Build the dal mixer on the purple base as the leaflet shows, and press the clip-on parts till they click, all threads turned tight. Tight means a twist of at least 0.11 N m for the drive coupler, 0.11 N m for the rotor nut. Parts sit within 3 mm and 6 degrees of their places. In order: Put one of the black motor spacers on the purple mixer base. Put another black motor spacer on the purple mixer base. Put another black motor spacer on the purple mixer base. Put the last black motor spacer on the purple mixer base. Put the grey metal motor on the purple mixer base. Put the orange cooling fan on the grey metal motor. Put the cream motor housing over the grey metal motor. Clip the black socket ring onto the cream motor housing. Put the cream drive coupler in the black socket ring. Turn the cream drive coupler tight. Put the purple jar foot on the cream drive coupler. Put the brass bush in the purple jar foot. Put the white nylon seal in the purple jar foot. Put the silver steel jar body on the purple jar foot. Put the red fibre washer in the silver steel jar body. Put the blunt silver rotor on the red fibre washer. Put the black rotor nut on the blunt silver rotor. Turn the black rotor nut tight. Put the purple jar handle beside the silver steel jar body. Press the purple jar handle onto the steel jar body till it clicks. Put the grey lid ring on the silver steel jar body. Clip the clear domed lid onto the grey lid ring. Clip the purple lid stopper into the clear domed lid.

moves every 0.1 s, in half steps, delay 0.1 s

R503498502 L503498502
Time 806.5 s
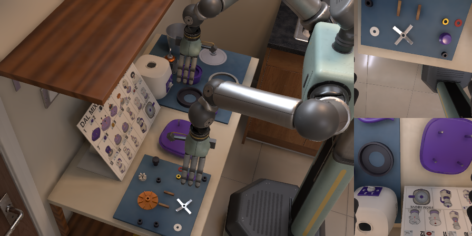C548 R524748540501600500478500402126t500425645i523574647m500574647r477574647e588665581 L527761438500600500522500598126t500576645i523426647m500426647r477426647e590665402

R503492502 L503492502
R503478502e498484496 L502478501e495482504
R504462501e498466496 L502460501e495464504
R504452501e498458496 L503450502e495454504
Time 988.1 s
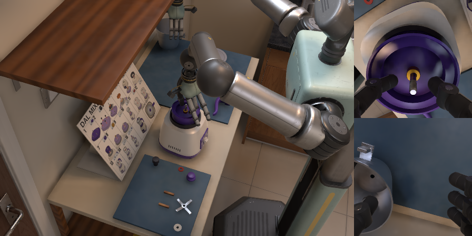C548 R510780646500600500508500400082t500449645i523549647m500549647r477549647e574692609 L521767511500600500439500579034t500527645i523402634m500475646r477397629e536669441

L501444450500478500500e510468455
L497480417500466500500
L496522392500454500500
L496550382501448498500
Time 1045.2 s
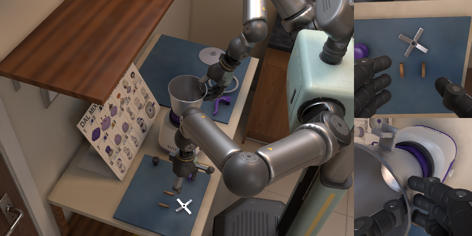C548 R539751509463593504593538497000t500492644i523503645m500507646r477502645e571645569 L519782433501600500458500409051t500535645i523467647m500467647r477467647e548679373

hold
R503498502
hold
R503498502
hold
R503498502
R503500502500500500500t500523486i500487494m500482491r500489495
Rt500508496i500496498m500494497r500496498
Rt500499500i500501500m500501500r500501500
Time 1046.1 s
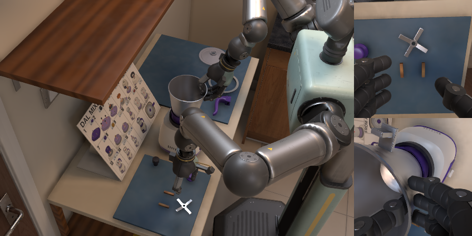C548 R539751509463593504593537497000t500491644i523503646m500507646r477502645e571645569 L519782433501600500458500409051t500535645i523467647m500467647r477467647e548679373

hold
Ri500501500m500501500r500501500
Rt500500499i500501500m500501500r500501500
Rt500498499i500503500m500503500r500504500
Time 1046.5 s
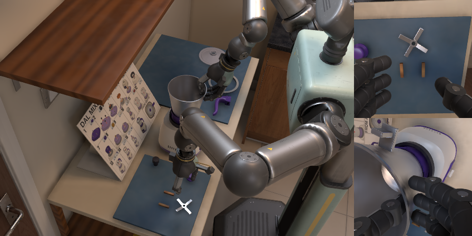C548 R539751509463593504593538497002t500489645i523505646m500508646r477503645e571645569 L519782433501600500458500409051t500535645i523467647m500467647r477467647e548680373

Rt500494499i500509500m500507500r500510500
Rt500489500i500512501m500509501r500513501
Rt500491501r500511501
Rt500496501i500506501
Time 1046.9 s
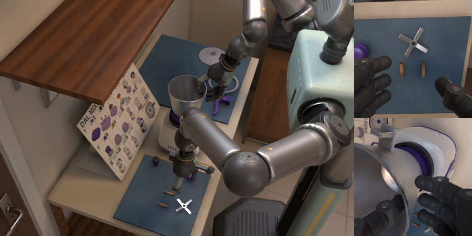C548 R539751509463593504593537497018t500481644i523515646m500516646r477515646e571645569 L519782433501600500458500409051t500535645i523467647m500467647r477467647e548680373

Ri500503500
R502496501
R507486500
R513472499
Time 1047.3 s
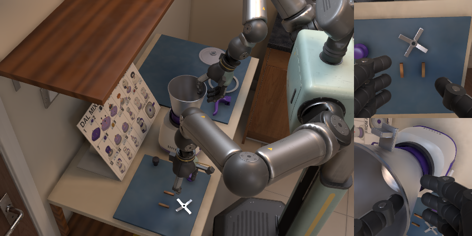C548 R540750509463593504593538497020t500480645i523518646m500518647r477518646e572645569 L518782433501600500458500409051t500535645i523467647m500467647r477467647e548680373

R522448501
R526428501498502499500
R520424509494518498500e552472527
R509434519488536496500e545482530
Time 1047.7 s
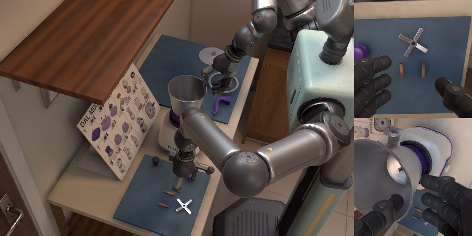C548 R543739509463593504593537495020t500480645i523518646m500518647r477518646e578641572 L519782432501600500458500409051t500535645i523467647m500467647r477467647e548679373

R505464528482554494500e524500532
R503492537476568493500e507514535
R504508540475574494500e501520537
R504510540475574494500e501524540
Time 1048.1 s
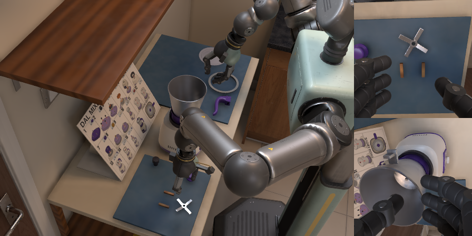C548 R544733516469595505579528445020t500480645i523518646m500518647r477518646e585640581 L518782433501600500458500409051t500535645i523467647m500467647r477467647e548679373

R507512539476574493500e504526540
R507510539477574494500
R507512539479576495500
R507512539480578493500
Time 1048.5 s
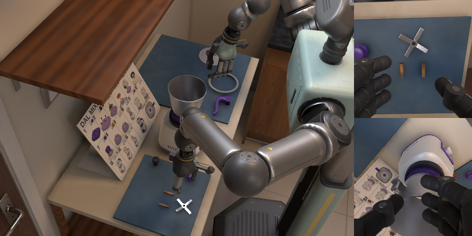C548 R545735525476597503537512408020t500480645i523518646m500518647r477518646e586646590 L519782433501600500458500409051t500535645i523467647m500467647r477467647e548680373

R507514539481576492500e505524531
R505516538483576493500e510518527
R505522538486576492500e515508520
R507530539486578492500e511512520
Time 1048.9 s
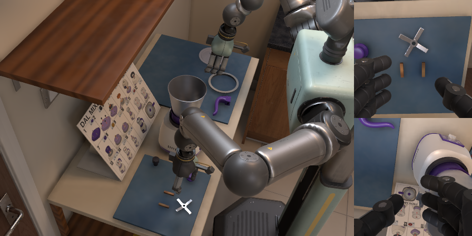C548 R546739532483598502487500401020t500480645i523518646m500518647r477518646e588650596 L518782433501600500458500409051t500535645i523467647m500467647r477467647e548680373

R507536539489578492500e501522523
R505540538490578493500e492530521
R505542538493578493500e491532520
R505542538494578491500e491532520
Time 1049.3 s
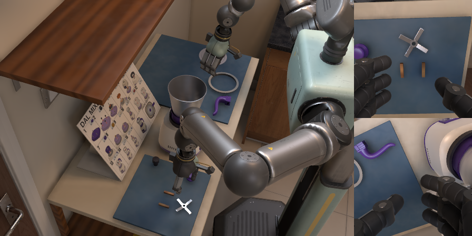C548 R547748541491600502429495429020t500480645i523518646m500518647r477518646e589656602 L519782433501600500458500409051t500535645i523467647m500467647r477467647e548679373

R507544539494578491500e492536521
R505550538495576494500e494538523
R506570533496566495500
R505594528496554495500
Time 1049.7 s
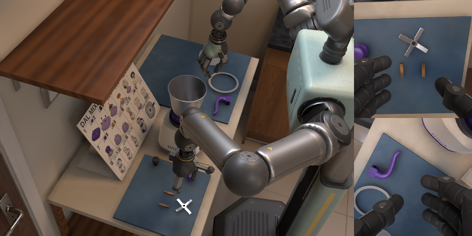C548 R547760549498600501403498477020t500480645i523518646m500518647r477518646e587664607 L519782433501600500458500409051t500535645i523467647m500467647r477467647e548680373

R503616517498532496500
R501624506500510500500
R503628500e450584499
R503616500e462596505
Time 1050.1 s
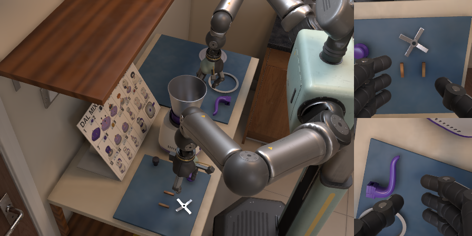C548 R548787551500600500400501492020t500480645i523518646m500518647r477518646e578680609 L518782433501600500458500409051t500535645i523467647m500467647r477467647e548680373

R504586501e476578503
R504554501e486554500
R503522500e494528498
R503506500e498512499
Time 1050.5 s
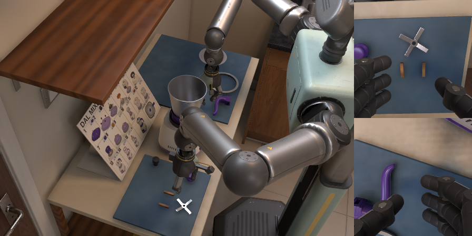C548 R548800551500600500400500492020t500480645i523518646m500518647r477518646e575693609 L519782433501600500458500409051t500535645i523467647m500467647r477467647e548679373

R501498498500500500500e498504499
hold
hold
hold
hold
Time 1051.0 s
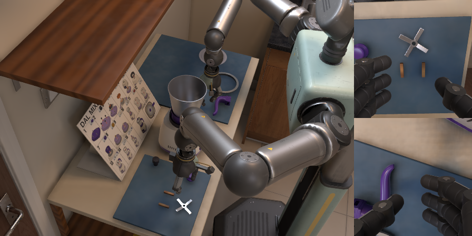C548 R548800551500600500400500492020t500480645i523518646m500518647r477518646e575693610 L519782433501600500458500409051t500535645i523467647m500467647r477467647e548680373

hold
R502498497
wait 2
R502498501
hold
B497500495
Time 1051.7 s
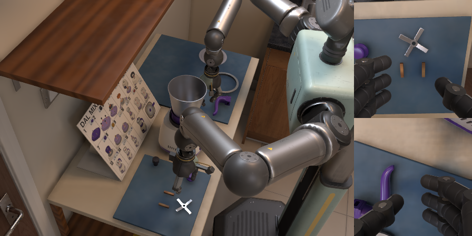C548 R548800551500600500400500492020t500480645i523518646m500518647r477518646e574693609 L519782433501600500458500409051t500535645i523467647m500467647r477467647e548680373

B489501481
B479503463
B471504449
B469505445
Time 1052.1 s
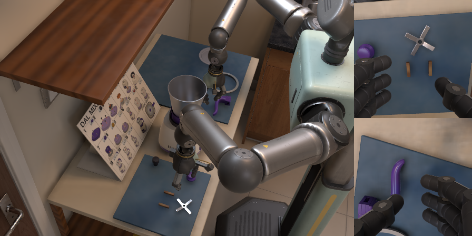C548 R558800556501600500400501500020t500480645i523518646m500518647r477518646e595693613 L520783440501600500452501413051t500535645i523467647m500467647r477467647e546680380

B473504453
B481502467
B493501487
hold
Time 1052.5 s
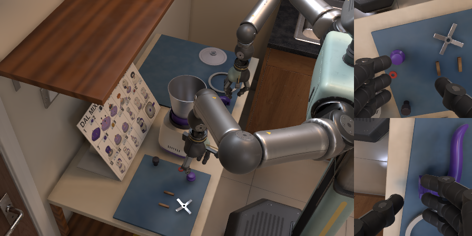C548 R580800562499600500401499512020t500480645i523518646m500518647r477518646e617693614 L529781452500600500441500419051t500535645i523467647m500467647r477467647e544680388

hold
hold
hold
hold
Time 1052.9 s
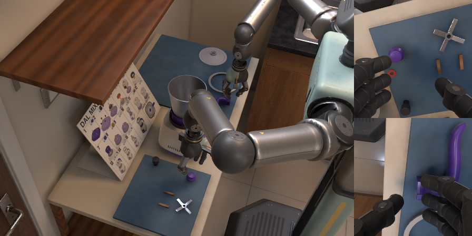C548 R577800562500600500401500512020t500480645i523518646m500518647r477518646e616693614 L526783452501600500441500419051t500535645i523467647m500467647r477467647e544680387

hold
hold
hold
hold
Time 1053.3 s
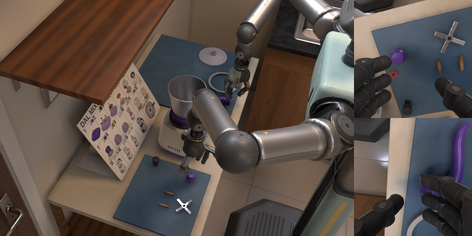C548 R578800562500600500401500512020t500480645i523518646m500518647r477518646e616693614 L527782452501600500441500419051t500535645i523467647m500467647r477467647e544680388

L502496501500510500500t500498500i500502500m500502500r500502500
L503492502500522500500t500494500i500506500m500505500r500506500
L500496507500540500500t500491500i500509500m500509500r500509500
L498504513500558500500t500489500i500511500m500511500r500511500
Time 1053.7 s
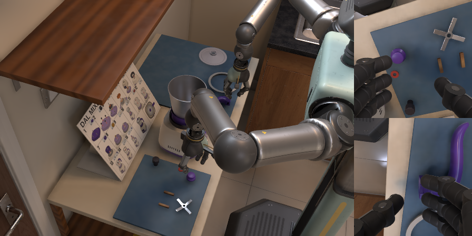C548 R578800562500600500401500512020t500480645i523518646m500518647r477518646e616693614 L526782452501600500435500424048t500534645i523469647m500468647r477468647e544679388

L497508515500568500500i500507500m500508500r500507500e491494523
L495508514502572501500t500496499i500502499m500502499r500502499e494492523
L495508514502576501500t500499500i500501500m500501500r500502500
L497508515500576503500t500497500i500504500m500504500r500504500e488514516
